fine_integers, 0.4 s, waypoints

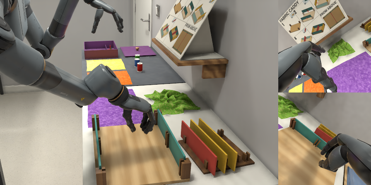R 457 -290 953, 6 8 -100, 100 2 6, 17, tips 17 30 124, 25 63 125, 6 63 125, -14 63 121. L 448 176 1183, 0 0 -100, -100 0 0, 96, tips 17 13 122, 29 -106 123, 6 -107 125, -18 -107 121. Base. Camera 231 -1085 1416, 25 89 -38, 96 -27 0
45653,-28966,95255,-21842,-22390,-1489,1679,1650,2994,12387,2496,6317,12525,560,6328,12475,-1406,6349,12082,44774,17560,118285,-22206,22206,5,9600,1686,1266,12195,2906,-10601,12348,560,-10693,12458,-1799,-10701,12100,0,0,0

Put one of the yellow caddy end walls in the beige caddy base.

59437,-31766,94455,-21850,-22756,-866,1747,1661,2912,12388,2467,6315,12526,560,6294,12473,-1430,6310,12081,44745,17617,118263,-22213,22214,-2,9600,1686,1266,12195,2906,-10601,12348,560,-10693,12458,-1799,-10701,12100,11,-1,3
